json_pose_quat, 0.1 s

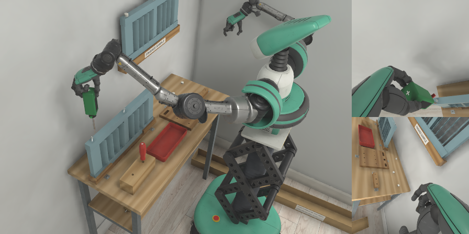R 402 -479 317, 0 -1 -100, 70 71 0, 41, tips 16 9 116, 15 85 118, 6 43 74, -9 40 66, -21 39 59. L 549 571 502, -2 -2 -100, -93 -37 3, 36, tips 18 -24 127, 23 -75 127, 3 -74 127, -10 -40 66, -22 -40 59. Base. Camera -174 1272 1291, 34 -65 -68, -86 -50 6
{"right": {"position": [0.402, -0.479, 0.317], "rotation": [0.003, 0.378, 0.926, -0.002], "gripper": 0.041, "thumb": [0.016, 0.009, 0.116], "index": [0.015, 0.085, 0.118], "middle": [0.006, 0.043, 0.074], "ring": [-0.009, 0.040, 0.066], "little": [-0.021, 0.039, 0.059]}, "left": {"position": [0.549, 0.571, 0.502], "rotation": [0.015, 0.826, -0.563, -0.004], "gripper": 0.036, "thumb": [0.018, -0.024, 0.127], "index": [0.023, -0.075, 0.127], "middle": [0.003, -0.074, 0.127], "ring": [-0.010, -0.040, 0.066], "little": [-0.022, -0.040, 0.059]}, "base": [0.000, 0.000, 0.000]}

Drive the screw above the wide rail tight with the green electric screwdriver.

{"right": {"position": [0.401, -0.479, 0.317], "gripper": 0.040, "thumb": [0.015, 0.009, 0.116], "ring": [-0.009, 0.041, 0.066]}, "left": {"position": [0.562, 0.577, 0.486], "rotation": [0.012, 0.857, -0.514, -0.007], "gripper": 0.021, "thumb": [0.019, -0.062, 0.115], "index": [0.021, -0.056, 0.122], "middle": [0.004, -0.058, 0.121]}}
